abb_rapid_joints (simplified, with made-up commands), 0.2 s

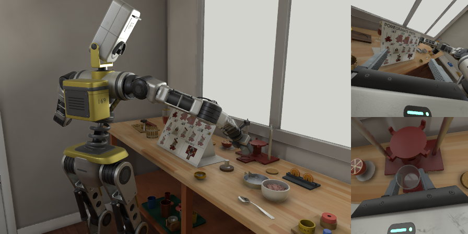R joints 5 75 -27 86 -140 30 48, 478 -562 65, 66 -25 -71, -35 -94 0, 48. L joints 16 38 6 126 -74 74 -12, 376 134 347, 22 -95 -22, -88 -29 37, 110. Torso joints 460. Base. Camera -929 -906 551, 86 47 -22, 48 -88 0
T_ROB_R: MoveAbsJ [4.6,74.5,-26.8,85.9,-139.7,29.7,48.1], v10, fine, tool0;
T_ROB_R: g_MoveTo 48.3;
T_ROB_L: MoveAbsJ [15.9,38.2,5.9,126.2,-74.0,74.4,-12.2], v10, fine, tool0;
T_ROB_L: g_MoveTo 110.0;
Set_torso [460.4];
Set_base [0.0,0.0,0.0];

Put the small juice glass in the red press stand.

T_ROB_R: MoveAbsJ [4.6,74.0,-27.2,85.4,-139.6,28.8,47.1], v30, fine, tool0;
T_ROB_R: g_MoveTo 43.0;
